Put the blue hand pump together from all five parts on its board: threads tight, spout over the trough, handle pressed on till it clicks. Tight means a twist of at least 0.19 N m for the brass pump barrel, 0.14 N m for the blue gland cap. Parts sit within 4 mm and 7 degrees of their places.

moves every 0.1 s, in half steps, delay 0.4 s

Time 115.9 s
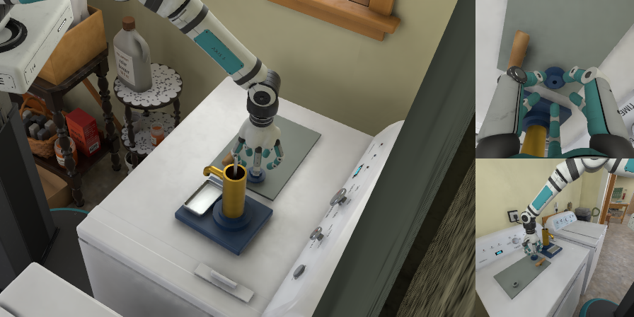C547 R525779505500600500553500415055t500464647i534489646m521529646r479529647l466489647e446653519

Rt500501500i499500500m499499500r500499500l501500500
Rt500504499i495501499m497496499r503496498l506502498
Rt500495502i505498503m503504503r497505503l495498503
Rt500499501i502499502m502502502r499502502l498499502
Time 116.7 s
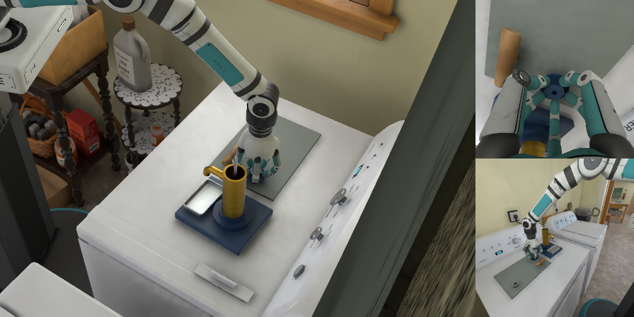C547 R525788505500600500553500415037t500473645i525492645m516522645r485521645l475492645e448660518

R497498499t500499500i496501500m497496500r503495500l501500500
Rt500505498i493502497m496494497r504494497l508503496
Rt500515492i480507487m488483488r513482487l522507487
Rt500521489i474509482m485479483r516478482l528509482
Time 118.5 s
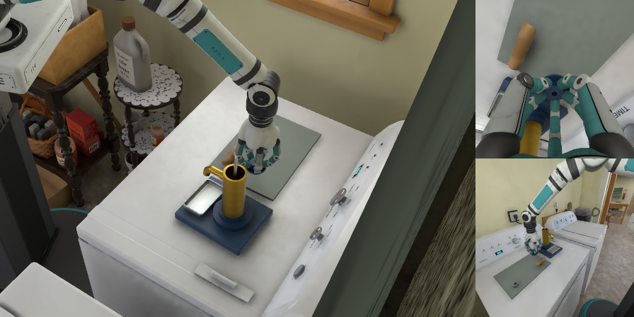C547 R525776503500600500564500423026t500478646i519494645m512516645r488517646l478493646e445650518

R476408451501466502500
R476410449500466500500
R475410447500466500500
R475410445500466500500
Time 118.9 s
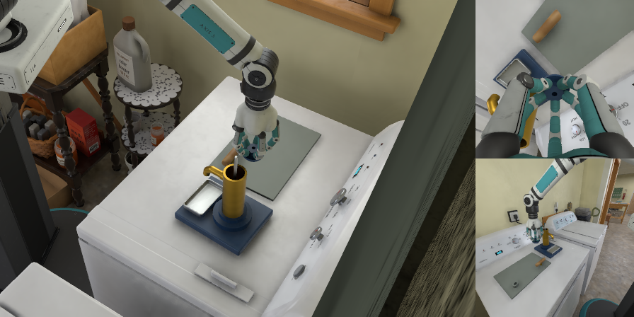C547 R521753493500600500583500445025t500479645i519494645m512516645r488518646l478493646e435634514

R474416443500468500500
R473430441499470503500
R473448441499470503500
R480488456500476500500
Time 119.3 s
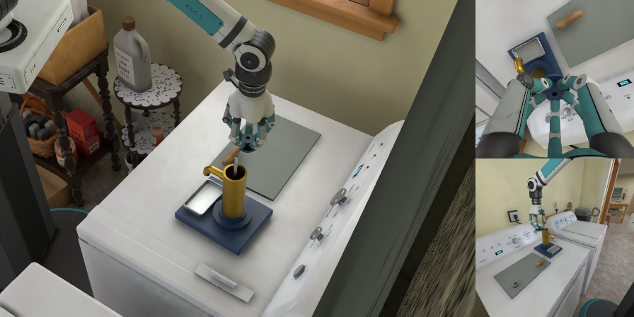C547 R516736484500600500594500465025t500479645i519494645m512516645r488518646l478493646e429627512

R488524474500482500500
R493534492500490500500
R497522499500496500500i467510475m480474476r518468472l538511471
R496510501
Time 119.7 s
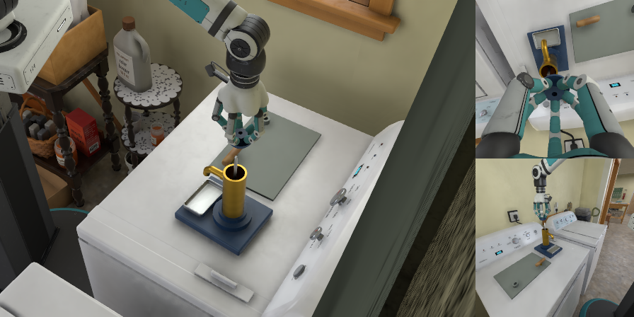C547 R511721470500600500600500490025t500479645i519494645m512516645r488518646l478493646e423622507

hold
R498498501
hold
hold
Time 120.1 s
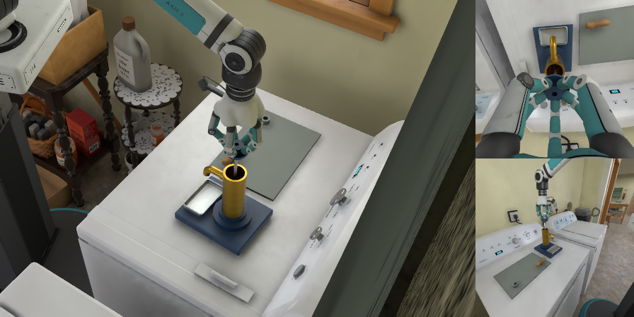C547 R510727468500600500600500497025t500479645i519494645m512516645r488518646l478493646e424624506

hold
Ri467509476m480474477l538513470
R498498501
R500500500
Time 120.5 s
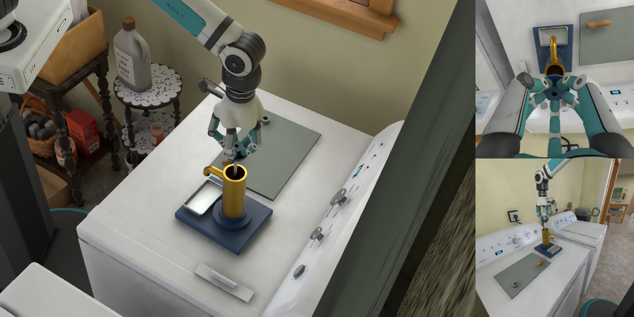C547 R510727468499600500600501497025t500479645i519494645m512516645r488517646l478492646e424624506

R500504500
R498508501
R496508501
R496504501
R497502499
R497504499m481474477r518467471l538512469
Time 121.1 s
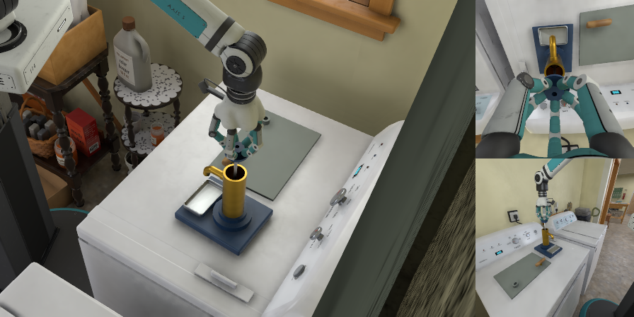C547 R510728468499600500600501497025t500479645i519494645m512516645r488517646l478493646e425625506

hold
hold
hold
R498512501
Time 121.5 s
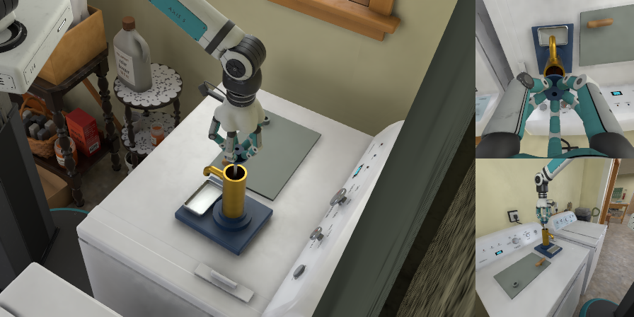C547 R510730468499600500600501497025t500479645i519494645m512516645r488517646l478493646e425625506

R498530501
R496540501
R496538499
R496534499
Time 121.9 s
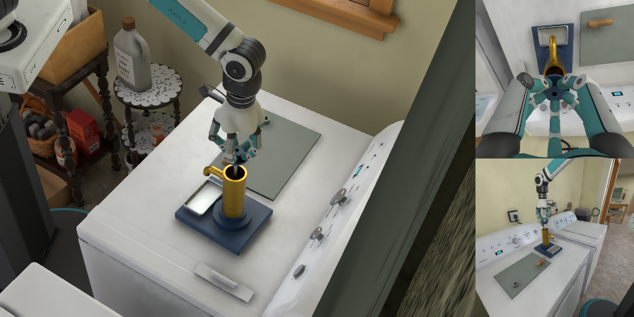C547 R510731468499600500600501497025t500479645i519494645m512516645r488517646l478493646e426625506

R497526499
R498516501
R498508501i468509476m481475478l538513468
Rl537513470
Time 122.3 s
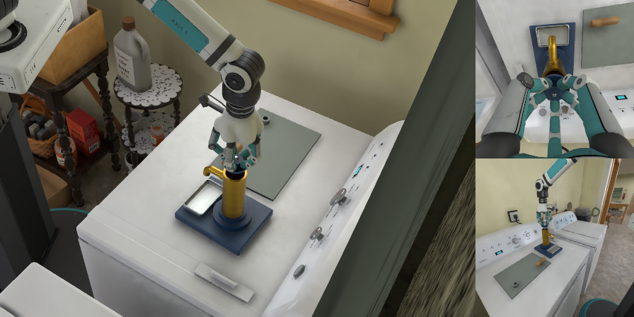C547 R510740468499600500600501497025t500479645i519494645m512516645r488517646l478493646e428629504

hold
hold
R497500499500510500500
R497500499500524500500
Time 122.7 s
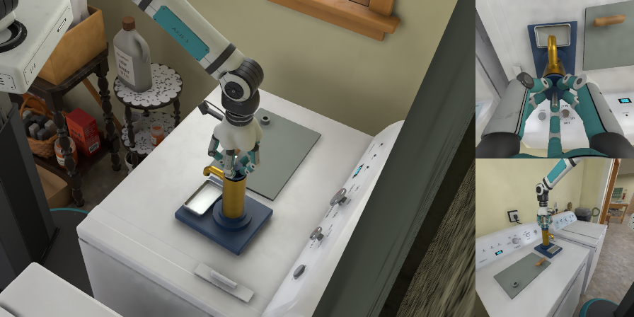C547 R510743468500600500600500497025t500479645i519494645m512516645r488517646l478493646e429630504

R497500499500544500500
R497500499500560500500
R497500499499578498500
R497500499501592497500
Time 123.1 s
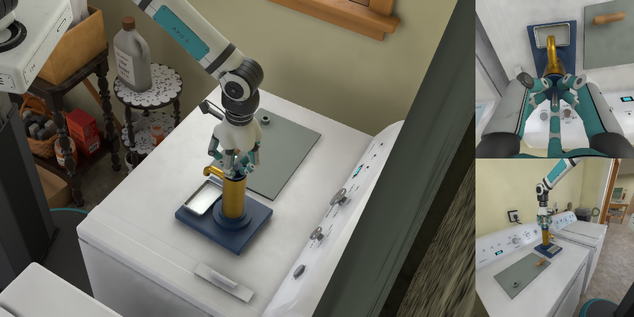C547 R510743468499600500599501489025t500479645i519494645m512516645r488517646l478493646e429630504

R497500499502598499500
R497500499500598500500
R497500499500598500500
R497500497499598498500m481476479r517466470l537512470
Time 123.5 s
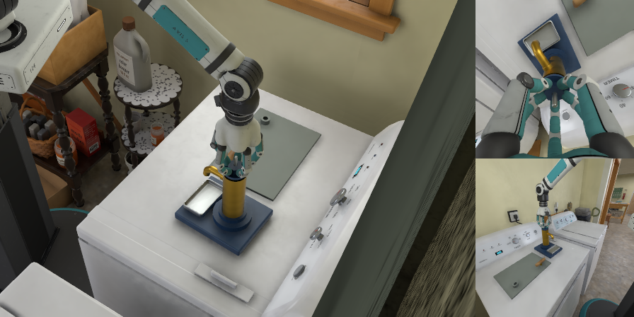C547 R510743468500600500578500438025t500479645i519494645m512516645r488517646l478493646e429630504

R497500497499600498500
R497500499500600500500
R497500499500598500500
R497500499499598498500
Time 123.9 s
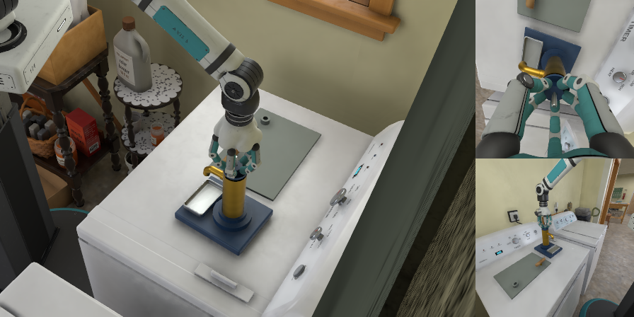C547 R510743468500600500525500403025t500479645i519494645m512516645r488517646l478493646e429630504

R496500499499598498500i468509477
R496500499500598500500
R496500499500598500500
R496500499500598500500
